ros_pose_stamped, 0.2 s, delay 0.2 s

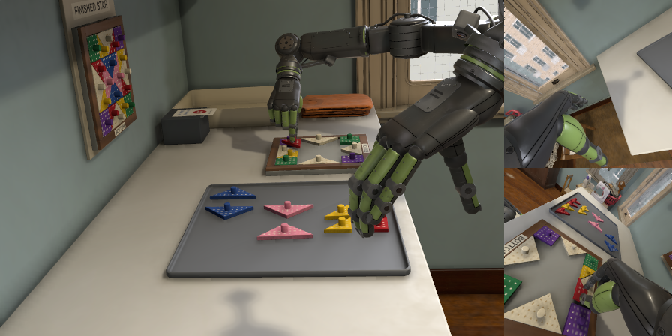R 479 -530 810, 0 0 -100, 34 94 1, 0, tips 15 36 125, 16 58 126, 6 44 66, -10 42 58, -22 41 53. L 498 315 971, 0 0 -100, -100 0 0, 96, tips 15 12 123, 21 -106 124, 4 -106 125, -13 -107 122, -28 -104 102. Base. Camera 709 846 1223, -8 -94 -33, -99 11 -8
right_pose: {position: {x: 0.4794, y: -0.5304, z: 0.8096}, orientation: {x: 0.173, y: 0.985, z: 0.003, w: 0.001}}
right_gripper: {position: 0.0004}
right_thumb: {thumb_x: 0.0149, thumb_y: 0.0359, thumb_z: 0.1247}
right_index: {index_x: 0.0156, index_y: 0.0583, index_z: 0.1265}
right_middle: {middle_x: 0.0062, middle_y: 0.0442, middle_z: 0.0658}
right_ring: {ring_x: -0.0098, ring_y: 0.0415, ring_z: 0.0582}
right_little: {little_x: -0.0218, little_y: 0.0408, little_z: 0.0530}
left_pose: {position: {x: 0.4980, y: 0.3154, z: 0.9712}, orientation: {x: 0.707, y: -0.707, z: -0.001, w: 0.001}}
left_gripper: {position: 0.0960}
left_thumb: {thumb_x: 0.0150, thumb_y: 0.0120, thumb_z: 0.1231}
left_index: {index_x: 0.0211, index_y: -0.1056, index_z: 0.1242}
left_middle: {middle_x: 0.0040, middle_y: -0.1062, middle_z: 0.1253}
left_ring: {ring_x: -0.0126, ring_y: -0.1069, ring_z: 0.1215}
left_little: {little_x: -0.0281, little_y: -0.1044, little_z: 0.1022}
base: {forward: 0.0000, left: 0.0000, turn_left: 0.000}

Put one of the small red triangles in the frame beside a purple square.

right_pose: {position: {x: 0.4772, y: -0.5317, z: 0.8110}, orientation: {x: 0.177, y: 0.982, z: 0.035, w: 0.051}}
right_thumb: {thumb_x: 0.0160, thumb_y: 0.0454, thumb_z: 0.1220}
right_index: {index_x: 0.0168, index_y: 0.0490, index_z: 0.1237}
right_middle: {middle_x: 0.0061, middle_y: 0.0441, middle_z: 0.0655}
right_ring: {ring_x: -0.0099, ring_y: 0.0409, ring_z: 0.0587}
right_little: {little_x: -0.0215, little_y: 0.0408, little_z: 0.0529}
left_pose: {position: {x: 0.4979, y: 0.3154, z: 0.9712}, orientation: {x: 0.707, y: -0.707, z: 0.000, w: 0.001}}
